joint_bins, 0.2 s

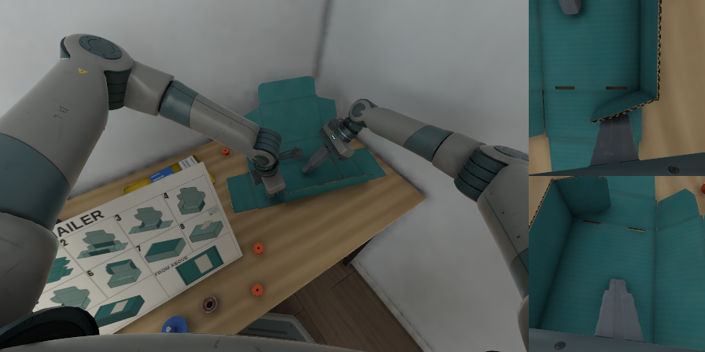R joints 66 27 -83 63 109 -70 -85, 659 -97 819, -21 54 -81, 93 37 0, 0. L joints 89 16 -121 106 69 -57 37, 546 24 823, 15 -6 -99, -87 -48 -10, 0. Torso joints 761. Base. Head 5 53. Camera 126 6 1477, 60 5 -80, 9 -100 0

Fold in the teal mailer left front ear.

128 128 128 128 128 128 128 0 122 125 139 101 170 134 76 0 128 128 128 128 128 128
